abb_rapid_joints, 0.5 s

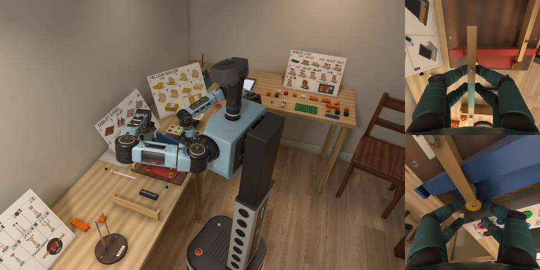R joints 74 40 -99 107 69 -90 81, 404 -180 51, -4 -26 -96, 99 -17 0, 33, tips 19 -25 131, 19 25 131, -19 24 131, -19 -24 131. L joints 96 35 -103 98 91 -79 78, 484 119 162, 4 1 -100, -97 -26 -4, 5, tips 19 9 130, 19 -12 131, -19 -12 130, -19 9 130. Torso joints 710. Base. Camera -407 903 1212, 43 -64 -64, -82 -57 1
T_ROB_R: MoveAbsJ [73.7,39.7,-99.0,107.0,69.1,-90.5,80.8], vmax, fine, tool0;
T_ROB_R: g_MoveTo 33.4;
T_ROB_R: Set_thumb [18.9,-24.5,131.3];
T_ROB_R: Set_index [18.6,25.1,130.9];
T_ROB_R: Set_middle [-18.6,24.2,130.8];
T_ROB_R: Set_ring [-18.6,-24.2,130.9];
T_ROB_L: MoveAbsJ [96.2,34.9,-103.5,98.4,91.3,-78.7,78.0], vmax, fine, tool0;
T_ROB_L: g_MoveTo 4.7;
T_ROB_L: Set_thumb [19.4,9.2,129.8];
T_ROB_L: Set_index [18.6,-11.7,130.8];
T_ROB_L: Set_middle [-18.6,-12.0,130.1];
T_ROB_L: Set_ring [-18.6,9.0,130.0];
Set_torso [710.3];
Set_base [0.0,0.0,0.0];

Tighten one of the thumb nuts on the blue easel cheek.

T_ROB_R: MoveAbsJ [73.2,39.6,-98.2,106.3,70.0,-91.0,83.9], vmax, fine, tool0;
T_ROB_R: g_MoveTo 30.7;
T_ROB_R: Set_thumb [18.9,-21.5,131.3];
T_ROB_R: Set_index [18.6,22.5,130.9];
T_ROB_R: Set_middle [-18.6,22.4,130.9];
T_ROB_R: Set_ring [-18.6,-22.3,130.8];
T_ROB_L: g_MoveTo 0.0;
T_ROB_L: Set_thumb [18.8,-18.4,112.2];
T_ROB_L: Set_index [17.6,29.3,98.8];
T_ROB_L: Set_middle [-19.6,26.9,100.1];
T_ROB_L: Set_ring [-19.6,-29.0,99.1];
